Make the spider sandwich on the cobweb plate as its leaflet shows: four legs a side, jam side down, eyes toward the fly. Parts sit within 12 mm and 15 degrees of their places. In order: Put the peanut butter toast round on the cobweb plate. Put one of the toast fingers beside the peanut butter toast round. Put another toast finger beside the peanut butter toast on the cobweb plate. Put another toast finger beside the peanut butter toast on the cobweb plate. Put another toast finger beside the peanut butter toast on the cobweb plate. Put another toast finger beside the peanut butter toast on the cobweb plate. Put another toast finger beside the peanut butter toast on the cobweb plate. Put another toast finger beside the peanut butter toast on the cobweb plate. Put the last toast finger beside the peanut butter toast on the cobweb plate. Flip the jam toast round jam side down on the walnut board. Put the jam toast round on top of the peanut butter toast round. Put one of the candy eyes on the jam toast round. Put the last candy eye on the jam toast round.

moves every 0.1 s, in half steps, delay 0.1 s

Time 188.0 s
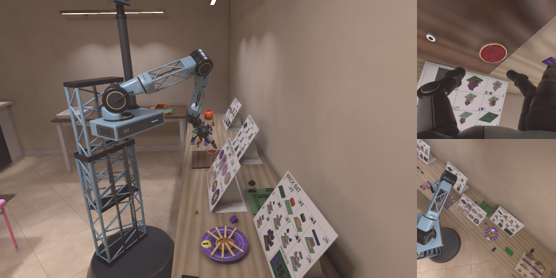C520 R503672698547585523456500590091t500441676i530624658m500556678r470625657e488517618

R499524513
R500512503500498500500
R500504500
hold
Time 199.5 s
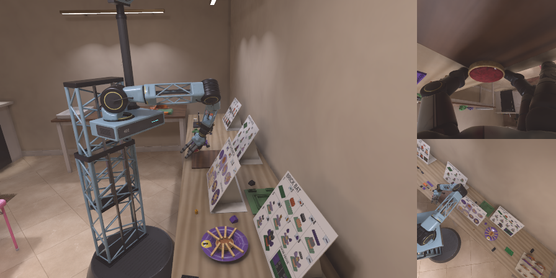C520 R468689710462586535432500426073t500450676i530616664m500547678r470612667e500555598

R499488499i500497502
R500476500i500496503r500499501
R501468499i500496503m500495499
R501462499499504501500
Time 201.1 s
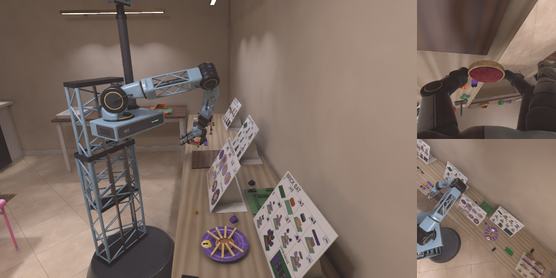C520 R470673711468584543406477474073t500450676i530611668m500547678r470611668e497533600

R503490503492536514500
R503492503492536514500
R504490504493536513500
R503490503492536514500
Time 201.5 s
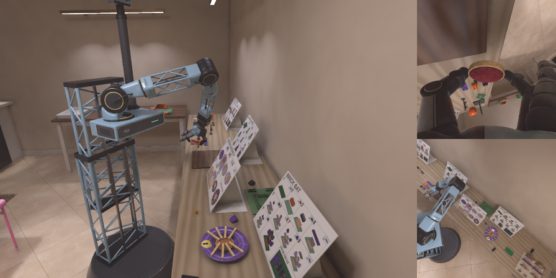C520 R470671712471584546406467501073t500450676i530611668m500547678r470611668e496528602

R503492503493536516500
R503492503493536516500
R501492501494536514500
R503492503494536514500
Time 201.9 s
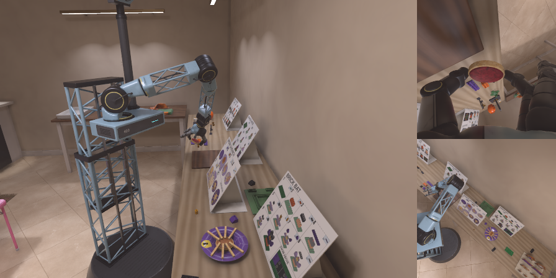C520 R471669712474584549413458526073t500450676i530611668m500547678r470611668e494524604

R503492503493536516500
R503492503495536517500
R503494503495536517500
R504494501495536517500
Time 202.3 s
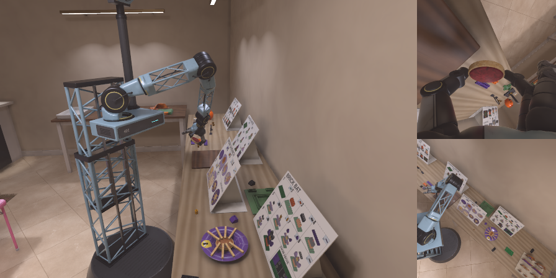C520 R472668713478583552431450552073t500450676i530611668m500547678r470611668e492520606

R503494503495536517500
R503494503495536517500
R503496503495536517500
R503496503497536517500
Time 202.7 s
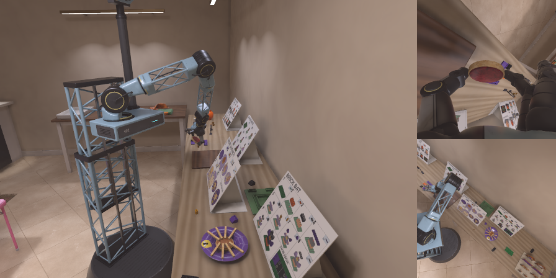C520 R473667714481583553453445569073t500450676i530611668m500547678r470611668e491517607

R501496504497534517500
R503496503496534518500
R504496504496536518500
R503500503497536520500
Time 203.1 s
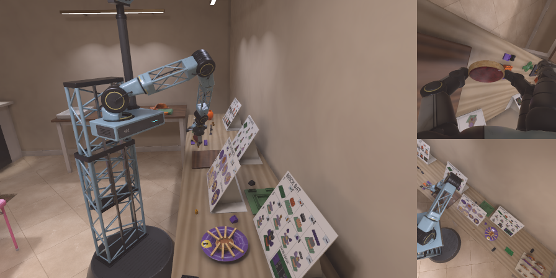C520 R474666715484582555475443578073t500450676i530611668m500547678r470611668e491517608

R503500503497534520500
R503500503497534520500
R501500504497534520500
R503500503499536521500
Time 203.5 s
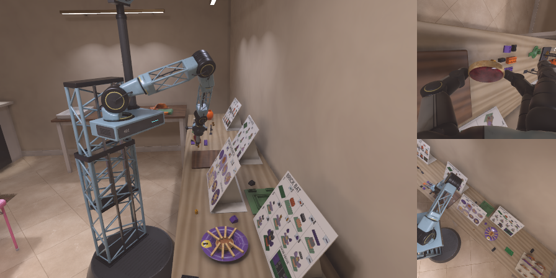C520 R474666715487581557503443582073t500450676i530611668m500547678r470611668e491518607

R506500503499536521500
R504502501499534521500
R503504503500534520500
R503504503500534520500
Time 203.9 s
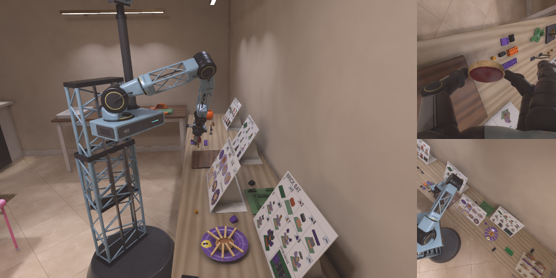C520 R475667716489580559535447577073t500450676i530611668m500547678r470611668e493521604

R503504503499534521500
R503504506500532523500
R503506503500532523500e513528479
R504508501500534523500
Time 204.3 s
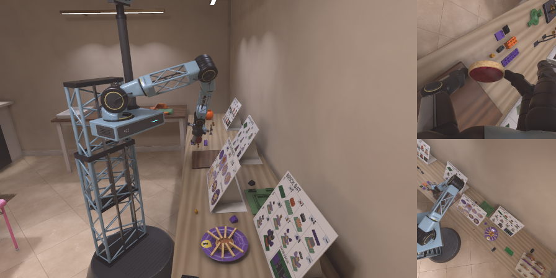C520 R476668717491579561557454568073t500450676i530611668m500547678r470611668e494524603

R503506503500534523500
R501508504500534523500e515540470
R503508503500532523500e515542467
R504508501502532524500e514544469
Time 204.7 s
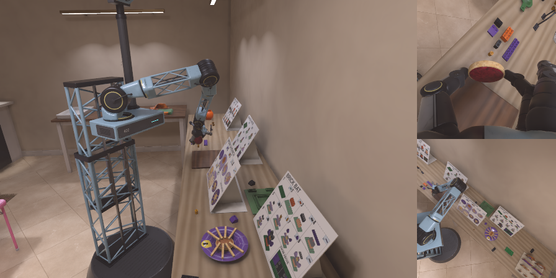C520 R477670718493578562578465552073t500450676i530611668m500547678r470611668e497530598

R503510503503532523500
R504510504503532523500
R503510503502532524500
R504508504502532524500
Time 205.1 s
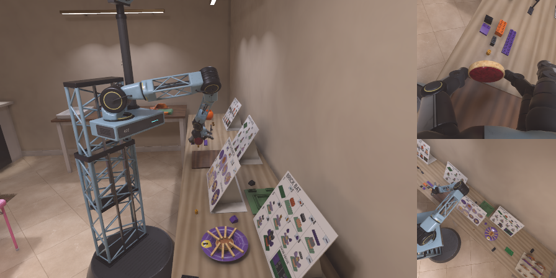C520 R478671718495576565592479533073t500450676i530611668m500547678r470611668e500539592

R503512503503530523500
R503514503503528520500
R503516500503524517500
R500516503502518513500
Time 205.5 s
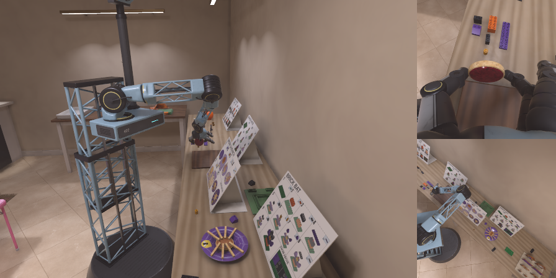C520 R478674719496575566599493513073t500450676i530611668m500547678r470611668e501549586

R500516500502512510500
R500512500
R500510500500504503500
hold
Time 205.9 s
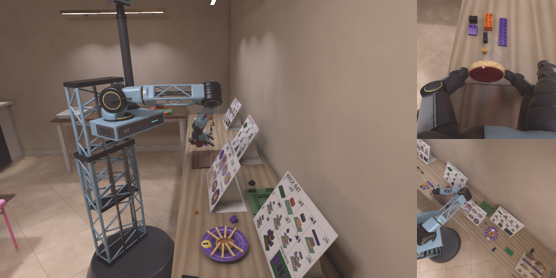C520 R478677719497574567600499505073t500450676i530611668m500547678r470611668e502556583

hold
hold
hold
R499506499
R499512499
